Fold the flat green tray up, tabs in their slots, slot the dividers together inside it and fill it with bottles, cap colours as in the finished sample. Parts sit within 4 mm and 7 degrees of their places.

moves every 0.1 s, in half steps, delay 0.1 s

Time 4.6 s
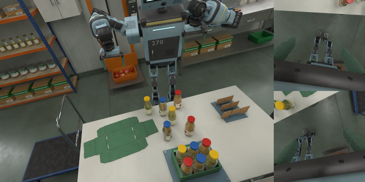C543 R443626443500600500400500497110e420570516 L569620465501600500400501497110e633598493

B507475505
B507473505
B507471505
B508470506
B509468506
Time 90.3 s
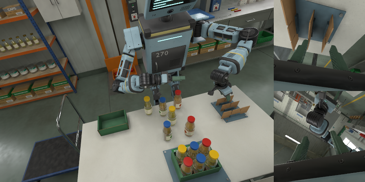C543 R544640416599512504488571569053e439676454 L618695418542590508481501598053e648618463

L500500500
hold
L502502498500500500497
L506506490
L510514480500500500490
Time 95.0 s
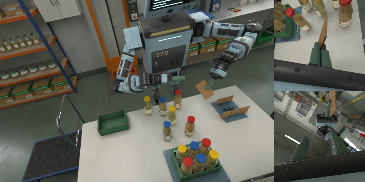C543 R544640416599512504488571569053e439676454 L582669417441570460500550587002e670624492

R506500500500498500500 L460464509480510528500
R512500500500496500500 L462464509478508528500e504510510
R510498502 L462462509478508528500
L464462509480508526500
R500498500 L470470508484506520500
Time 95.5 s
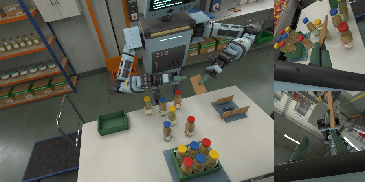C543 R546640416599512506487571569053e441676453 L571659419423544454492565575002e672628495

L478480506488504514500
L490490502494502508500
L498496500498500504500
L500500500
hold
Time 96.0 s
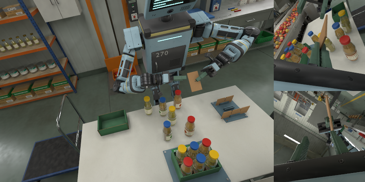C543 R546640416599512506487571569053e441676453 L566654421417530453486571569002e671631495

hold
R506510510500500500497
R516518520500500500488
R527528532498498500500
R537534539498498500491
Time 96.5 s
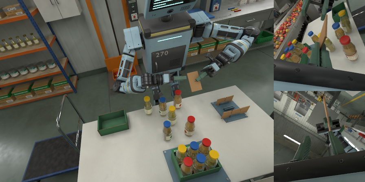C543 R547642418599512506487571569041e441677454 L566655421417530453486571569002e671631495

R546530531
R548516519500500500496
R540508507
R528504502
R514502500
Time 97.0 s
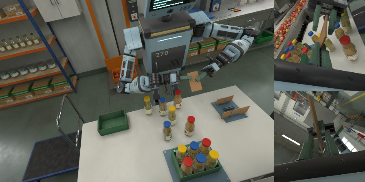C543 R559648425599512507486572568028e448681455 L566655421417530453486571569002e671631495

hold
hold
R498500500500500500472
hold
hold
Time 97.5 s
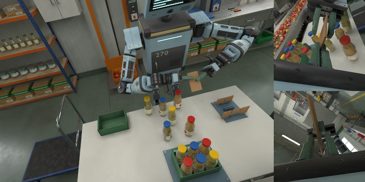C543 R560648425599512507486572568019e449681455 L566655421417530453486571569002e671631495

hold
hold
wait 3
L500500500500500500528
hold
hold
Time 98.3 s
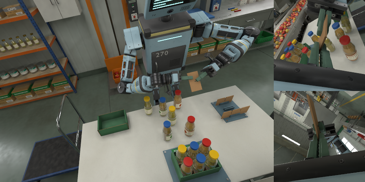C543 R560648425599512507486572568002e449681455 L566655421417530453487571569012e671631495

hold
hold
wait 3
R492500498 L510500502
R478500496 L524500504
R472500496496500502500 L534500507
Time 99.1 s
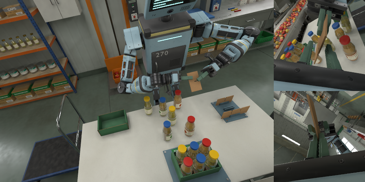C543 R560648424599512507486572568002e448681455 L567655421417530453487571569030e672631496

R476502496492500508500 L538500507
R476506498484500514500 L540504503502500498500
R472506496478498520500 L540514497508500496500
R466508495474498522500 L548526493516498492504
R464508495474496524500 L564540487526496488500e506484514
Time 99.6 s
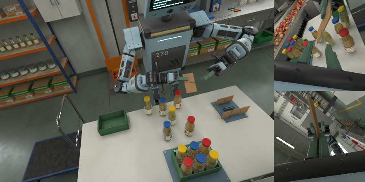C543 R552649423597522505479577560002e442677454 L577656422417532454488569571030e674633504

R462508495474496526500 L578546485530496484505
R464506495474494526500 L582548485530496484500
R464510495474492526500 L584550485530494484503
R462506493476492526500 L584546485530494482500
R462506495476490526500 L584546485530492482503
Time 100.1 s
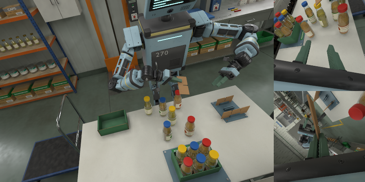C543 R542651422589545501458583538002e434668449 L598668419425554462492549587041e675631507

R462506495476490526500 L582548485530492482500
R462506495478488526500 L584548485528492480503e496492480
R462506495478488526500 L584546485528490480500e494490476
R462506495478486526500 L586548485528488480503e492494474
R462506495480486526500 L584546485526488480500
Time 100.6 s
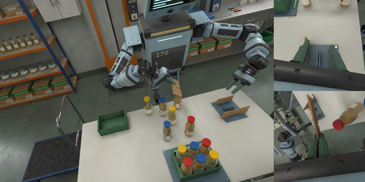C543 R532653421576565496437576515002e428658446 L621681415438574475491525596047e674629503

R462508495482486528500 L586548487526488478503
R460504495482484528500 L586546485524488478500
R460504495482482528500 L574538487520490480500
R460506495484482528500 L556530491516492484500
R460504495484482528500 L534518495510494490500
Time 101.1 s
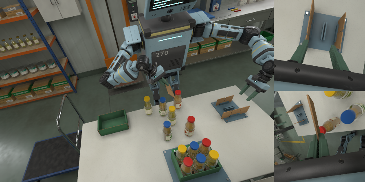C543 R521654419558581492419558491002e426650443 L644693412455588488483504598053e671630494

R460504495486482528500 L514508498
R460504497486482528500
R460504497488480528500
R460504495490480528500
R460504495490480528500e496472494
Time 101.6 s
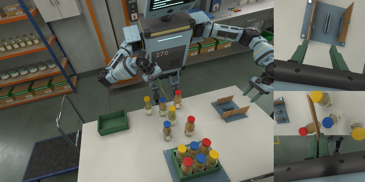C543 R510656418537592488410533470002e425643441 L648695411459591491480501598053e670630492

R460504495490480528500e490462496
R458502495492478528500e488456496 L500500500
R464502497494480526500e490460496
R472502498496486520500e494470498
R484500498498492512500e498482500
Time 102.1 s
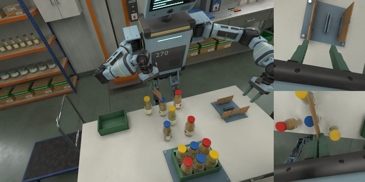C543 R500657417515598485413506451002e422634440 L648695411459591491480500598053e670630492

hold
hold
R500500500
hold
hold
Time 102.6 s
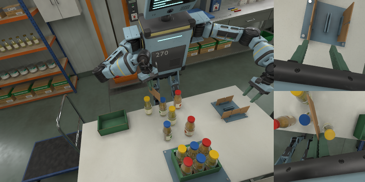C543 R497657417510598485415501448002e422632440 L648695411459591491480501598053e670630492

L500508490500500500497
L498516476500500500487
L495528462502500500500
L493536456502500500492
L487544466e471516458
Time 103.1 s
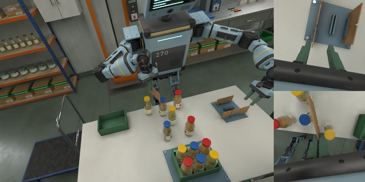C543 R497657417510598485415501448002e422631440 L648699405459591492480500598033e666632486

L484544484500500500497
L486534494
L490524498
L494512498
hold
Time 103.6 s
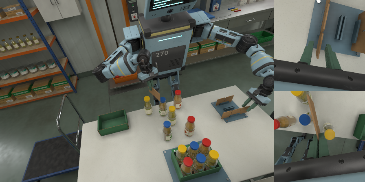C543 R497656417510598485415501448002e422632440 L644709402459591493481499598029e661636480

hold
L502500502500500500472
hold
L500500500
hold
hold
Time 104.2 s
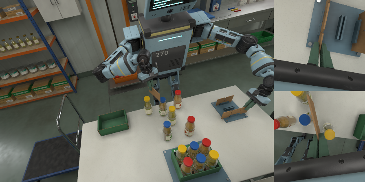C543 R497657417510598485415501448002e422632440 L644709402459591492481499598003e661637480

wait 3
L500498500
L500486500
L500472500
L500464500
L496466502
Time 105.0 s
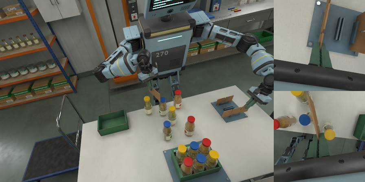C543 R497657417510598485415501448002e422632440 L644705402459591492481500598002e662635480

L482474506
L462478509500498500500
L438474515500494500500
L418468521500494500500e514478514
L410464525500492500500
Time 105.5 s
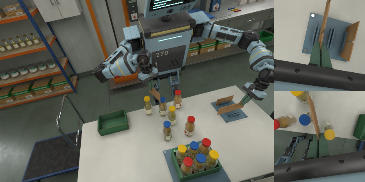C543 R498657417510598485415501448002e422632440 L634697404459591491478500597002e665632483

L408462523500492500500
L408464523502494500500
L408464523502494502500
L408464523500492502500e494480488
L408462523500492500500
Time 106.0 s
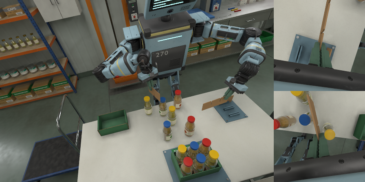C543 R497657417510598485415501448002e422632440 L609687410460591488471500596002e666627484

L408462525500494500500
L408466525500494500500
L410464523500492500500
L410464523502492502500
L410464523502492502500e467476457
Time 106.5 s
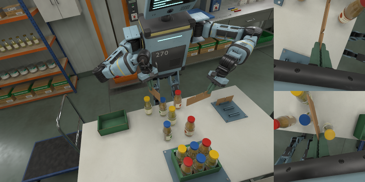C543 R497657417510598485415501448002e422632440 L584677416462591484464501593002e662623478

L410466523500494500500
L410464523500494500500
L408462523500492500500
L410464521500492500500
L414466521500494502500e441472455
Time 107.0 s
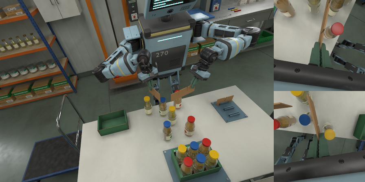C543 R497656417510598485415501448002e422632440 L559667422463591482458501591002e651617465

L430474517500494502500
L452482513
L476490508
L494496502
L500500500500500500500
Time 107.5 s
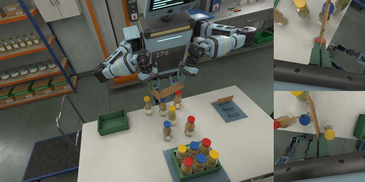C543 R497657417510598485415501448002e422632440 L545662425463591480454501589002e639611457

hold
hold
B500498500
B500495500
B500492500
L498500498 B500489500
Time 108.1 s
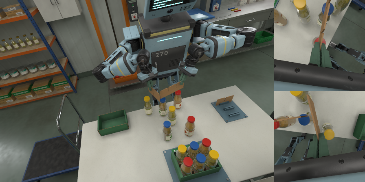C543 R496656417510598485415501448002e421632439 L544662425463591480454501589002e638611457

B500486500
B501483500
B501480500
B501477500
L498500500 B500474500
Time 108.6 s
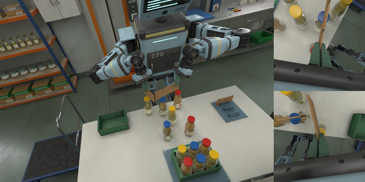C543 R488656415510598485415501448002e413632438 L535662423463591480454501589002e631611455

B500471500
B500469500
B501468500
B501466500
B501465500
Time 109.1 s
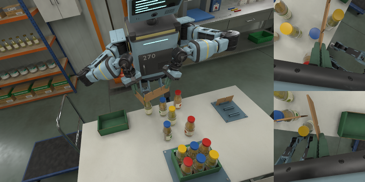C543 R471656412510598485415501448002e397632435 L519662420463591480454501589002e615611452

B501463500
B501462500
B501461500
B500461500
B500461500
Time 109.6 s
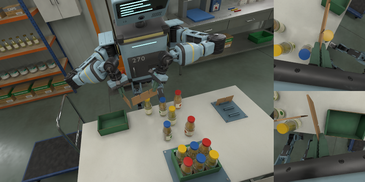C543 R451657408510598485415501448002e377632431 L499662415463591480454501589002e595611448

B501461500
B501461500
B501462500
B501463500
B501464500
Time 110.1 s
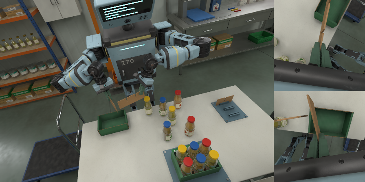C543 R430657404510598485415501448002e357632427 L478662411463591480454501589002e574611444

B501465500
B500467500
B500469500
B501471500
B501473500
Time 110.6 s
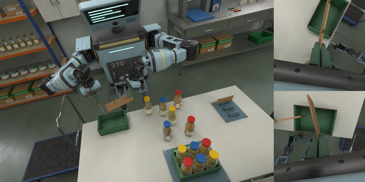C543 R412657400510598485415501448002e338632423 L460662408463591480454501589002e556611441

B500476500
B500478500
B500481500
B501484500
B501488500
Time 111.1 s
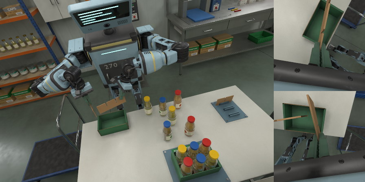C543 R400657398510598485415501448002e326632421 L448662406463591480454501589002e543611438

B500491500
B500494500
hold
hold
hold
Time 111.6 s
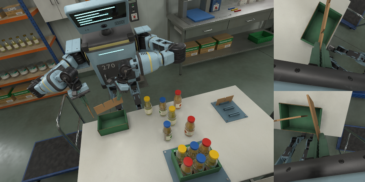C543 R397657397510598485415501448002e321632420 L444662405463591480454501589002e539611437

L500510500
L496520500
L494532500
L492540500
L494546500
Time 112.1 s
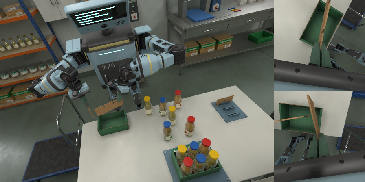C543 R397657397510598485415501448002e322632420 L444667405463591480454501589002e539614437

L494546500
L492546502
L492546502
L494546500
R502502500 L494546500e492520496
